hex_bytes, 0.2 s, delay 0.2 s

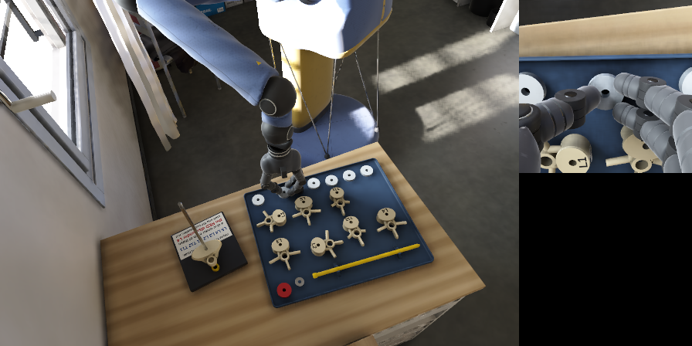R -29 898 582, 0 100 -1, 99 0 16, 11, tips 0 -16 177, 15 17 179, -15 18 179. Base. Camera 935, -9 81 58, 99 11 0

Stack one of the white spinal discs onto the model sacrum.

78A92E722800800800FFF800800800800800800800800800801800803
